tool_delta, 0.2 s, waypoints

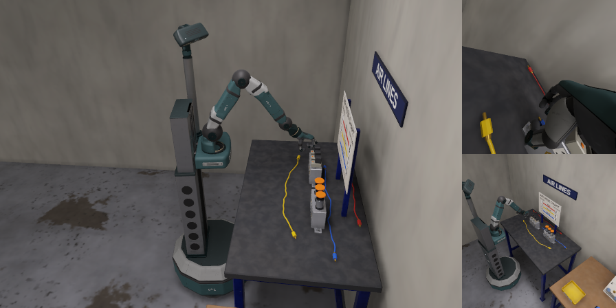R 399 1110 1776, 16 98 -12, 97 -14 18, 18, tips 17 24 106, 17 70 108, 6 44 74. Base. Camera 1190, -3 53 85, 100 5 0

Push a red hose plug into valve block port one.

R516562517502512511500t500500500m500500500 B500500500
